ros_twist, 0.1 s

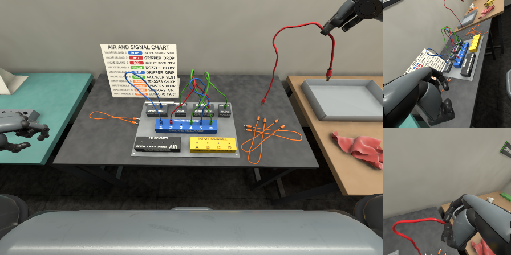R 613 -404 486, 27 23 -94, 67 -74 1, 0, tips 18 36 108, 24 52 110, 6 45 63, -14 43 56. L 331 473 306, 0 1 -100, -76 65 1, 10, tips 18 -28 107, 26 -65 109, 6 -44 75, -13 -40 67. Base. Head 0 57. Camera 120 0 714, 54 0 -84, 0 -100 0

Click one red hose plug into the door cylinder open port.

right_twist: {linear: {x: 0.000, y: 0.000, z: 0.000}, angular: {x: 0.00, y: 0.00, z: 0.00}}
right_gripper: {position: 0.000}
right_thumb: {thumb_x: 0.000, thumb_y: 0.000, thumb_z: 0.000}
right_index: {index_x: 0.000, index_y: 0.000, index_z: 0.000}
right_middle: {middle_x: 0.000, middle_y: 0.000, middle_z: 0.000}
right_ring: {ring_x: 0.000, ring_y: 0.000, ring_z: 0.000}
left_twist: {linear: {x: 0.000, y: 0.000, z: 0.000}, angular: {x: 0.00, y: 0.00, z: 0.00}}
left_gripper: {position: 0.010}
left_thumb: {thumb_x: 0.000, thumb_y: 0.000, thumb_z: 0.000}
left_index: {index_x: 0.000, index_y: 0.000, index_z: 0.000}
left_middle: {middle_x: 0.000, middle_y: 0.000, middle_z: 0.000}
left_ring: {ring_x: 0.000, ring_y: 0.000, ring_z: 0.000}
cmd_vel: {linear: {x: 0.000, y: 0.000}, angular: {z: 0.00}}
head: {pan: 0.00, tilt: 0.00}
